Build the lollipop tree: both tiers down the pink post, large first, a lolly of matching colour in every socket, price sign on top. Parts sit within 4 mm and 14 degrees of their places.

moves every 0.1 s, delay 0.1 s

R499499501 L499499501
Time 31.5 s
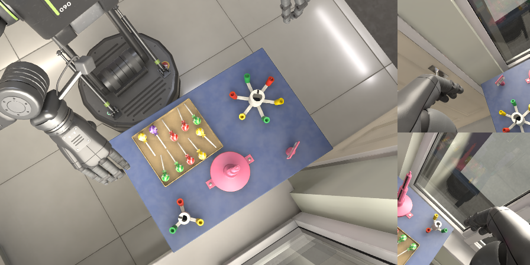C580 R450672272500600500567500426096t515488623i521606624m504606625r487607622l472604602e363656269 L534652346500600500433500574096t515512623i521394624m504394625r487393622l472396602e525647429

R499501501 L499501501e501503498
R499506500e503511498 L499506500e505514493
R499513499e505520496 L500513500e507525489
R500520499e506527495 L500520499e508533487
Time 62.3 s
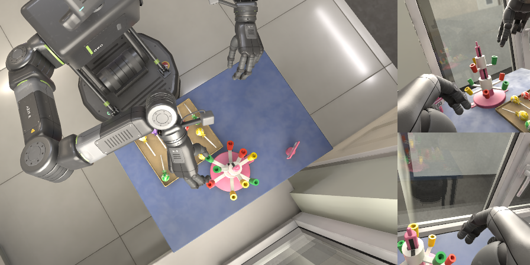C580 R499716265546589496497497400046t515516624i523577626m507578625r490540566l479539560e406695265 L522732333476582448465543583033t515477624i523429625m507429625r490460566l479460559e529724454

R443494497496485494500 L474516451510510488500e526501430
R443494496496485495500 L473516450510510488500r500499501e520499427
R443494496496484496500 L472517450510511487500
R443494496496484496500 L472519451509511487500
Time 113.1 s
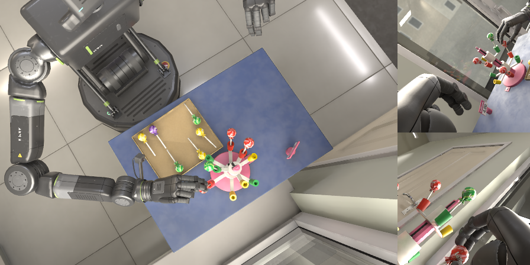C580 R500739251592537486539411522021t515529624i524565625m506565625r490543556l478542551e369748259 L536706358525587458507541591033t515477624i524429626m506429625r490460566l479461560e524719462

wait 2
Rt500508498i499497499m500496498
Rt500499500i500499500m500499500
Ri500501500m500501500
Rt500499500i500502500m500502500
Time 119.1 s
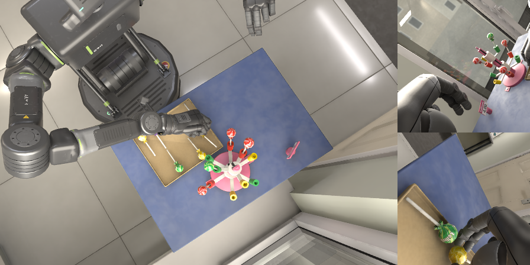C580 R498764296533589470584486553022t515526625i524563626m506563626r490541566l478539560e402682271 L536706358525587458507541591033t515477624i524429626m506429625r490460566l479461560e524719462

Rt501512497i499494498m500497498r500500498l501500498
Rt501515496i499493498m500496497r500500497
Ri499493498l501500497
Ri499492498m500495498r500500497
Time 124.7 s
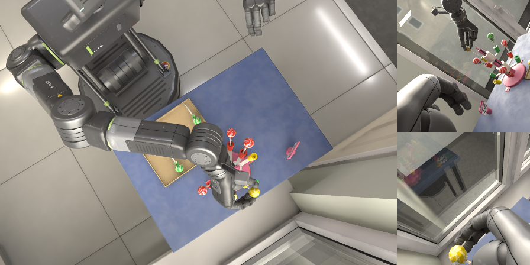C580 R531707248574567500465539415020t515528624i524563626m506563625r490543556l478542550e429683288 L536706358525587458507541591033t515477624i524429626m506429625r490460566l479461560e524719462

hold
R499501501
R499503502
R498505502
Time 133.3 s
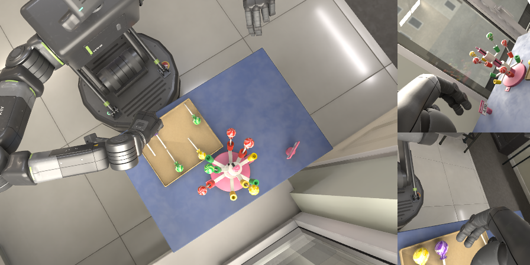C580 R460747293509599490517509598033t515523624i524571625m506571625r490540566l479539559e381691261 L536706358525587458507541591033t515477624i524429626m506429625r490460566l479461560e524719462

R509505497495481499500
R509504497496481500500
R510504497496481500500
R510504496495481501500
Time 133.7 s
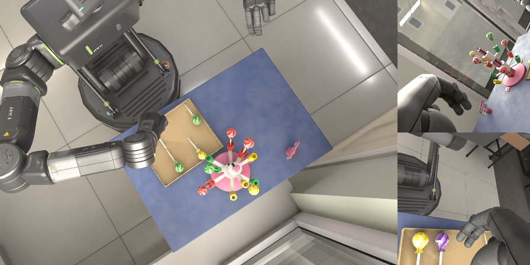C580 R464749292512598487493514599033t515523624i524571625m506571625r490540566l479539559e388692262 L536706358525587458507541591033t515477624i524429626m506429625r490460566l479461560e524719462

R510503495495481501500
R510502495495481501500
R511501495495481501500
R511501495495482501500
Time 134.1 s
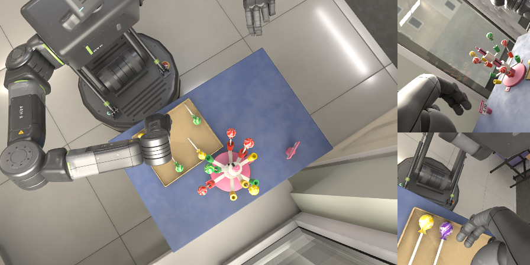C580 R469751289515597484463521590033t515523624i524571625m506571625r490540566l479539559e401693264 L536706358525587458507541591033t515477624i524429626m506429625r490460566l479461560e524719462

R511501494495482502500e525495512
R511501494495481502500e524492514
R512501495495481502500
R512501495495481502500
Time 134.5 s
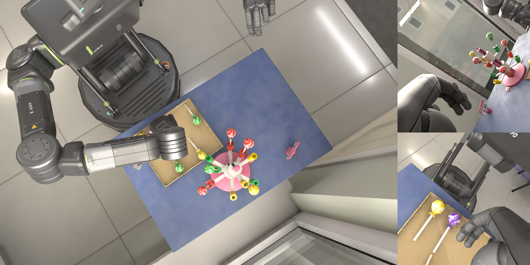C580 R475752287517597481440525576033t515523624i524571625m506571625r490540566l479539559e411691269 L536706358525587458507541591033t515477624i524429626m506429625r490460566l479461560e524719462

R512501495495481502500
R512501495495481502500
R512501495495481503500
R513501495496481503500
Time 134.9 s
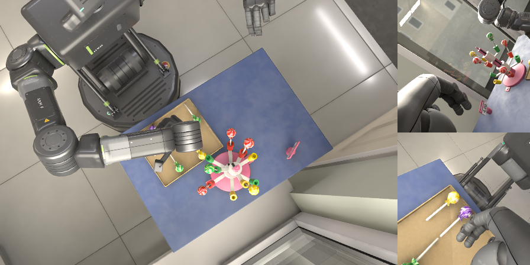C580 R480753285519596480423527558033t515523624i524571625m506571625r490540566l479539559e417692272 L536706358525587458507541591033t515477624i524429626m506429625r490460566l479461560e524719462

R513501496496481504500
R513501496496482504500
R513501496496482504500
R513501496496481504500
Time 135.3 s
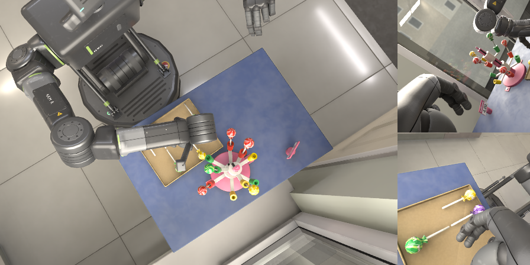C580 R486753283519596480408525531033t515523624i524571625m506571625r490540566l479539559e428694279 L536706358525587458507541591033t515477624i524429626m506429625r490460566l479461560e524719462

R513501496496481504500
R513501496496481504500
R513501496496482504500e514512510
R513501497496482504500e515519507
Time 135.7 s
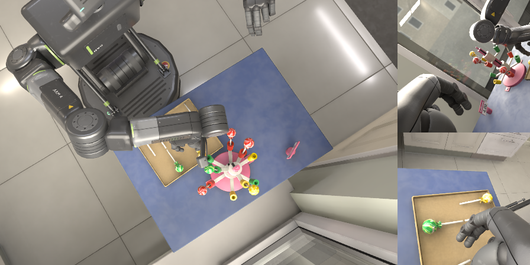C580 R491754281519596480402520507033t515523624i524571625m506571625r490540566l479539559e433695284 L536706358525587458507541591033t515477624i524429626m506429625r490460566l479461560e524719462

R514502496496481504500e514517508
R514501496496481504500e513510511
R513500497496482504500e512508511
R512500497496483503500e509506509
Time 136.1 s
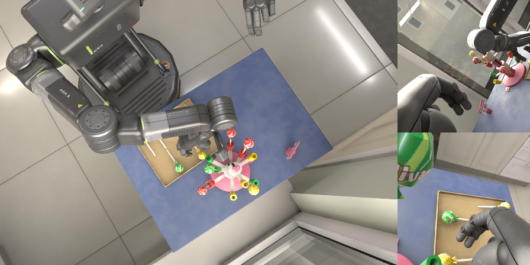C580 R498755279518596480404513477033t515523624i524571625m506571625r490540566l479539559e439702288 L536706358525587459507541591033t515477624i524429626m506429625r490460566l479461560e524719462

R509501497497486503500e506505507
R504500498498492501500
hold
hold
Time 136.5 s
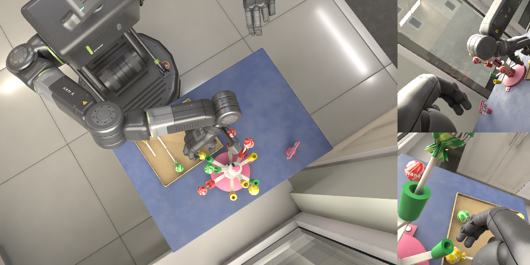C580 R502756278518596480408508461033t515523624i524571625m506571625r490540566l479539559e440702289 L536706358525587458507541591033t515477624i524429626m506429625r490460566l479461560e524719462

R500499499500498501500
R502499499499496501500
R502500500
R500499500500498500500
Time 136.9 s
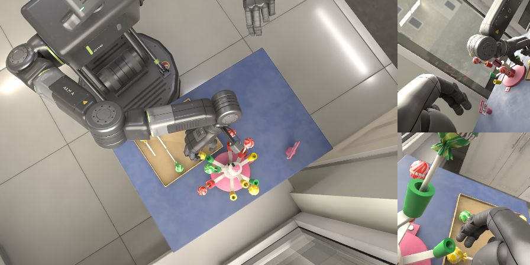C580 R502756278517596480409507458033t515523624i524571625m506571625r490540566l479539559e441703290 L536706358525587458507541591033t515477624i524429626m506429625r490460566l479461560e524719462

hold
R498499500500500500500
hold
hold
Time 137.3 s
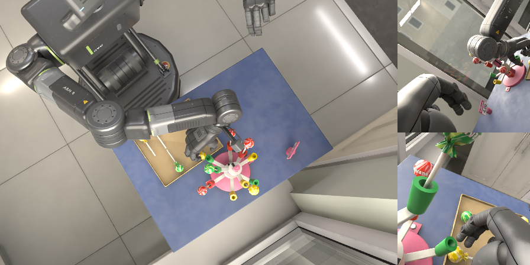C580 R503756278517596480410507457033t515523624i524571625m506571625r490540566l479539559e441702290 L536706358525587458507541591033t515477624i524429626m506429625r490460566l479461560e524719462

R497503499
R494509498500499500500
R493514497e497510492
R494515498499499500500e498515492
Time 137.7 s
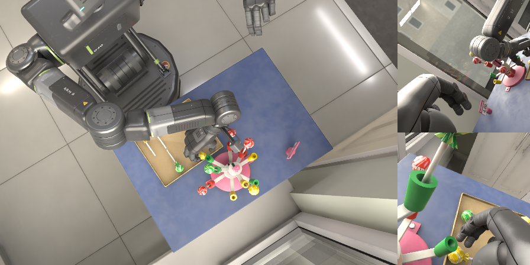C580 R501759277517596480410507456033t515523624i524571625m506571625r490540566l479539559e440704288 L536706358525587458507541591033t515477624i524429626m506429625r490460566l479461560e524719462

R496513499e499516494
R498511500e500514497
R499506500
hold
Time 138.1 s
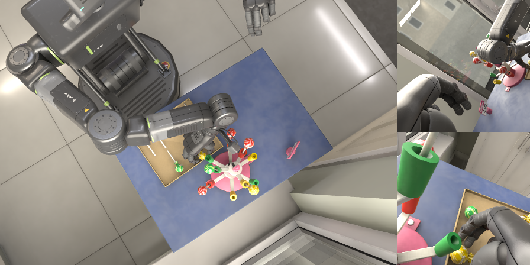C580 R501764277517596479411506456033t515523624i524571625m506571625r490540566l479539559e440709286 L536706358525587458507541591033t515477624i524429626m506429625r490460566l479461560e524719462

hold
Rt500503500i500498500m500497500
Rt500505500i500496500m500495500
Rt500505500m500495500
Rt500505500i500496500m500495500
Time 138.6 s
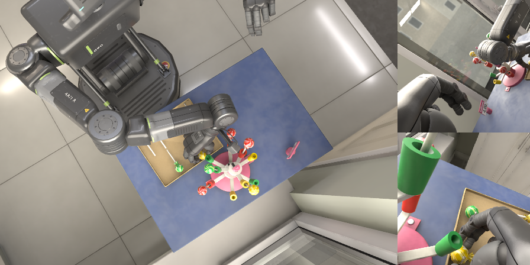C580 R501764277517596479411506456026t515527625i524568625m506567625r490540566l479539559e440709286 L536706358525587458507541591033t515477624i524429626m506429625r490460566l479461560e524719462

Rt500505500i500496500m500495500
Rt499499500i500496501m500500499
Ri500496500m500501499
Rt500506499i500499500m500496499
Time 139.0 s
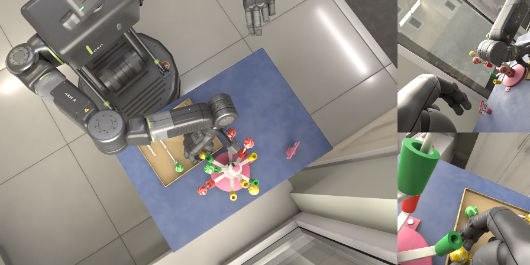C580 R501764277517596479411506456024t515526625i524564626m506566625r490540566l479539559e440709286 L536706358525587458507541591033t515477624i524429626m506429625r490460566l479461560e524719462

Rt501515496i499498498m500493498r500500498l500500498
Rt502516496i499497498m500492498r500500497
Ri499495498r500500497l501500497
Rr500500497
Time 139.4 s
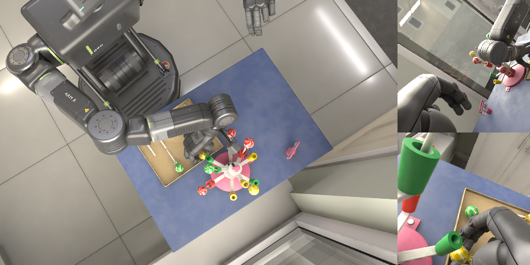C580 R501764277517596479411506456021t516529624i524565625m507565626r490540563l479539557e440709286 L536706358525587458507541591033t515477624i524429626m506429625r490460566l479461560e524718462

Rm499492497r500500497l501500498
Rr500500497l500500498
Ri499494499r500500497l500500498
Rt500514496m500492497l500500498
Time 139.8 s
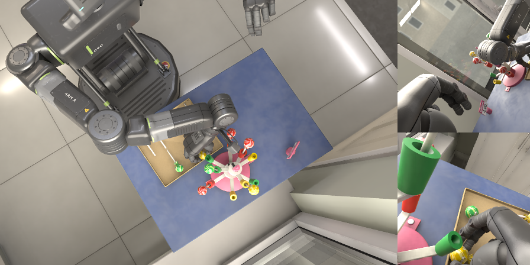C580 R501764277517596479411506456021t516529624i524565625m506565625r490540560l479539554e440709286 L536706358525587458507541591033t515477624i524429626m506429625r490460566l479461560e524718462

R498495500t500515496i499493498m500491497r500501497l500501498
R498487500l500501498
R498475501500499499500
R499462502498497498500t501516495r499501499l500501499e498473506
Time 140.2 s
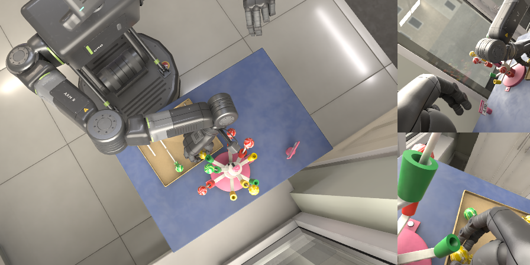C580 R501760277518596479411507455020t516529625i523564625m506565625r490541557l479540552e439707286 L536706358525587458507541591033t515477624i524429626m506429625r490460566l479461560e524719462

R499453505496494497500e494464508
R499447508493490496500
R498445510492487495500t500516495m500491496r500502499
R498446510491487495500t500517495i499493498
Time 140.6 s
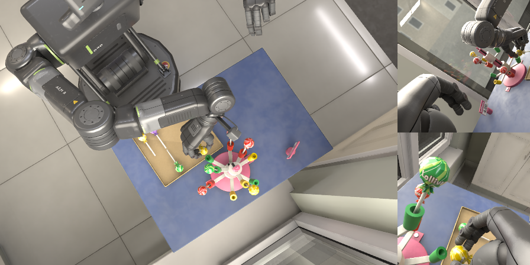C580 R501739280526593474418507444020t516529624i523565625m506565625r490542556l478541551e435692288 L536706358525587458507541591033t515477624i524429626m506429625r490460566l479461560e524718463

R499445509491487495500m499490496
R499445508491486494500
R498448504492485493500e478468505
R496452498494485491500e472471499
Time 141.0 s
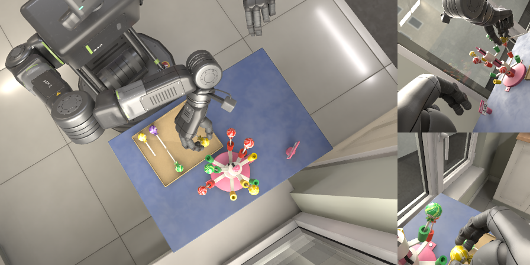C580 R502719283537588469429505430020t516529624i523565625m506565625r490543556l478541551e430682290 L536706358525587458507541591033t515477624i524429626m506429625r490460566l479461560e524718462

R495460490496485490500
R495467483498485488500
R495477476500485487500
R494485470501486487500
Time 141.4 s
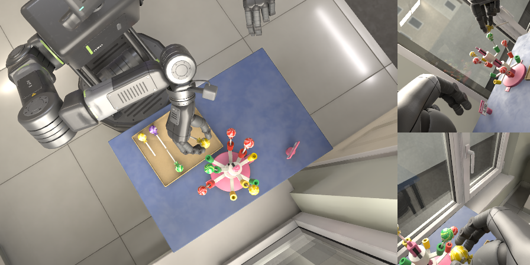C580 R501703277558578477450512414020t516529624i523565625m506565625r490543556l478541551e413673283 L536706358525587458507541591033t515477624i524429626m506429625r490460566l479461560e524718462

R494493466503487486500
R495498464505487486500
R497503465506488485500
R500506467506489484500
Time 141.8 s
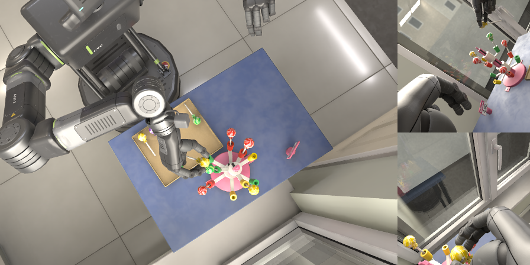C580 R500701265573567491467523408020t516529624i523565625m506565625r490543556l478541551e402678273 L536706358525587458507541591033t515477624i524429626m506429625r490460566l479461560e524719462

R503510469506491484500
R506512470506492483500
R509515473507494483500
R511519476507495483500
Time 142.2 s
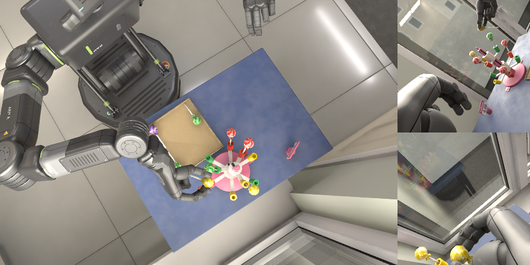C580 R504706252588546508488538408020t516529624i523565625m506565625r490543556l478541551e389693261 L536706358525587458507541591033t515477624i524429626m506429625r490460566l479461560e524719462

R514521478508496482500
R515523480508497482500
R516524481508497482500
R517524481508497482500
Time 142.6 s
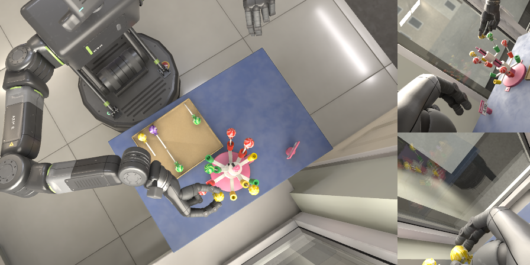C580 R511715243596522517504549413020t516529624i523565625m506565625r490543556l478541551e387707257 L536706358525587458507541591033t515477624i524429626m506429625r490460566l479461560e524719462

R517523481509497482500e505531496
R518523481509497482500
R517523483508497483500
R515524485507498484500
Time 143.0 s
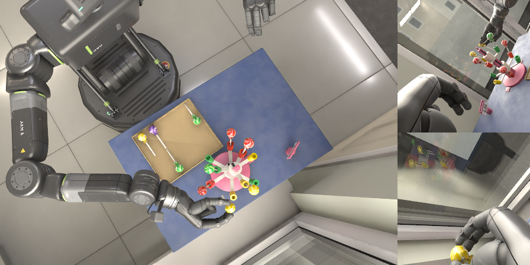C580 R519724236597495522521557420020t516529624i523565625m506565625r490543556l478541551e390721256 L536706358525587458507541591033t515477624i524429626m506429625r490460566l479461560e524719463

R511521491505498487500
R505519500502498490500t499516495
R500513503500498494500
R498506503
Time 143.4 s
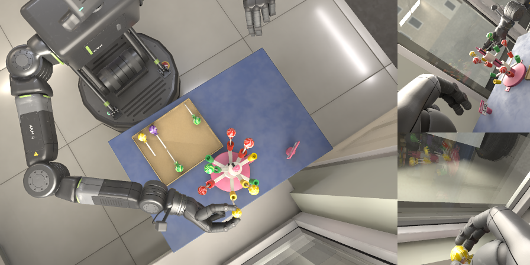C580 R522732234595481525531556423020t515529624i523565625m506565625r490543556l478541551e392733256 L536706358525587458507541591033t515477624i524429626m506429625r490460566l479461560e524719463

hold
hold
hold
R499500501
R499501503
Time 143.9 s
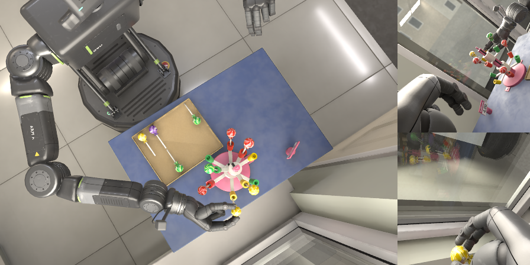C580 R522732234595480525532556423020t515529624i523565625m506565625r490543556l478541551e392733257 L536706358525587458507541591033t515477624i524429626m506429625r490460566l479461560e524719463

R500502504
R500503504
R499504503
R498504503
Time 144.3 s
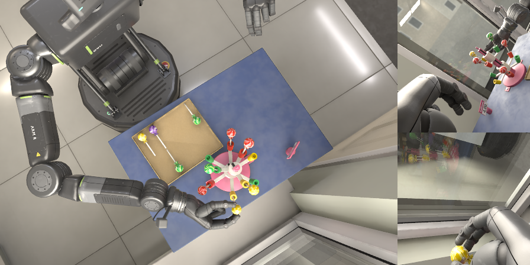C580 R522734236595480525532556423020t515529624i523565625m506565625r490543556l478541551e392735257 L536706358525587458507541591033t515477624i524429626m506429625r490460566l479461560e524719463

R498504502
R499505503m500489495
R499499500
hold
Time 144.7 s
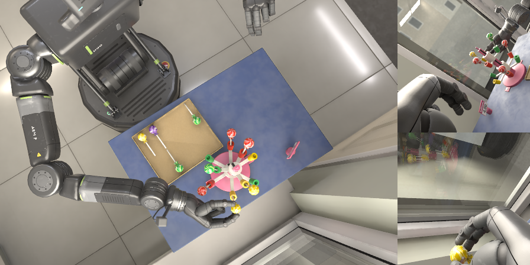C580 R522735236595480525532556423020t515529624i523564625m506564625r490543556l478541551e392737257 L536706358525587458507541591033t515477624i524429626m506429625r490460566l479461560e524719463

hold
hold
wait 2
R499496499
R499493498
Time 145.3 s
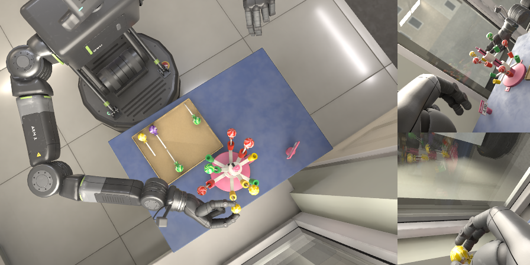C580 R522735236595480525532556423020t515529624i523564625m506564625r490543556l478541551e392736257 L536706358525587458507541591033t515477624i524429626m506429625r490460566l479461560e524719463

R499493498
hold
hold
hold
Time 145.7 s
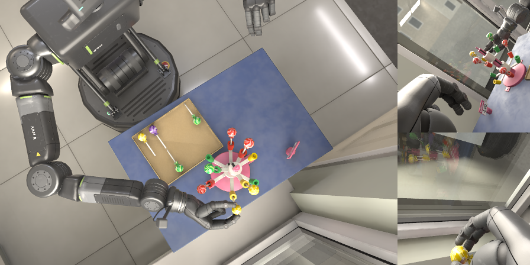C580 R522733235595480525532556423020t515529624i523564625m506564625r490543556l478541551e392735257 L536706358525587458507541591033t515477624i524429626m506429625r490460566l479461560e524719463

R497498500
R495498500
R495500501
R496502502
R498504503
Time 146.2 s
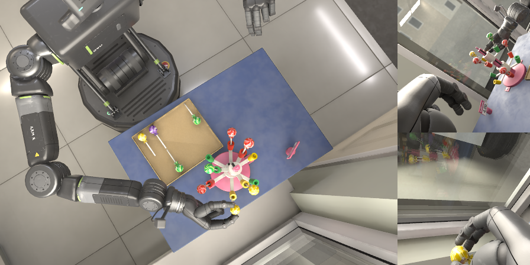C580 R521733236595480525532556423020t515529624i523564625m506564625r490543556l478541551e391735257 L536706358525587458507541591033t515477624i524429626m506429625r490460566l479461560e524719463

R498504503
R499505503
R499504502
R499498500
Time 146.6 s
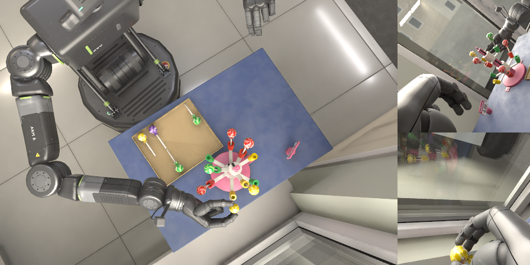C580 R521735236595480525532556423020t515529624i523564625m506564625r490543556l478541551e391737257 L536706358525587458507541591033t515477624i524429626m506429625r490460566l479461560e524719463

R499498500
hold
hold
hold
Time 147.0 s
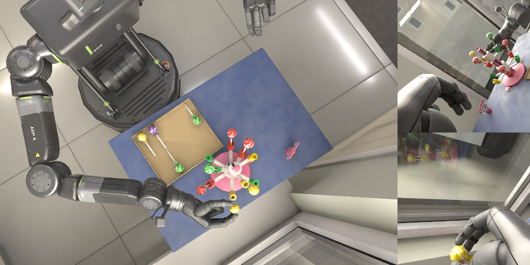C580 R521734236595480525532556423020t515529624i523564625m506564625r490543556l478541551e391737257 L536706358525587458507541591033t515477624i524429626m506429625r490460566l479461560e524719463

hold
R499496499
R499493497
hold
R498497499
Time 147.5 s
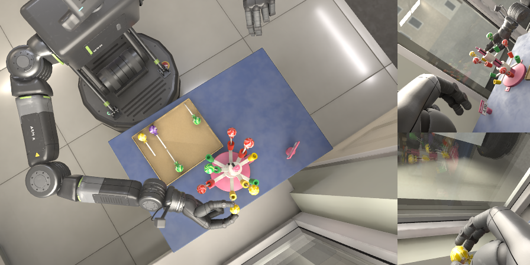C580 R521733235595480525532556423020t515529624i523564625m506564625r490543556l478541551e391736257 L536706358525587458507541591033t515477624i524429626m506429625r490460566l479461560e524719463

hold
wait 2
R500498501
R502498501
R503499501
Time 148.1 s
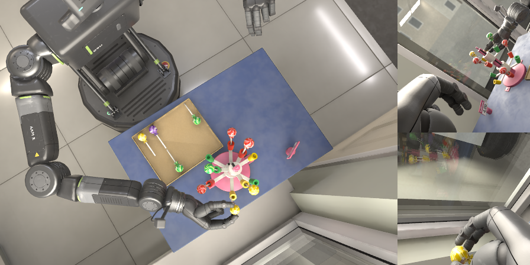C580 R521733235595480525532556423020t515529624i523564625m506564625r490543556l478541551e391735257 L536706358525587458507541591033t515477624i524429626m506429625r490460566l479461560e524719463

R503500501
R502502501
R500503502
R499504502
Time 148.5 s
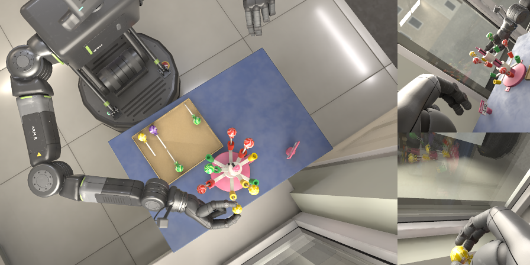C580 R523734236595480525532556423020t515529624i523564625m506564625r490543556l478541551e393736257 L536706358525587458507541591033t515477624i524429626m506429625r490460566l479461560e524719463

R498504503
R498504502
R498503502
R499503502
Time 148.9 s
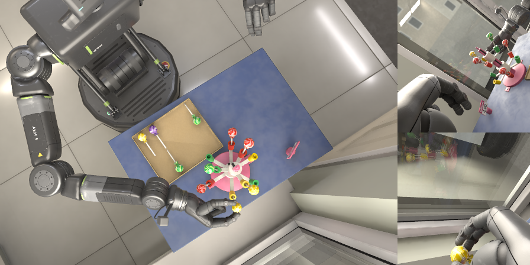C580 R523736237595480525532556423020t514529624i523564625m506564625r490543556l478541551e393738257 L536706358525587458507541591033t515477624i524429626m506429625r490460566l479461560e524719463

R499504503
R499504503
R499503503
R500503503t502516495
